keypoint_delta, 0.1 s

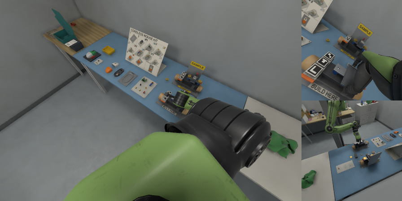R 204 634 342, 1 100 1, 60 -1 80, 44, tips 15 7 125, 15 87 125, 6 45 63, -10 43 56. Base. Camera 764, 0 88 48, 100 0 0

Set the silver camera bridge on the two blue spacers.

R500504499510500513491501488t502537494i503464494m500499500r500499500 B500500500
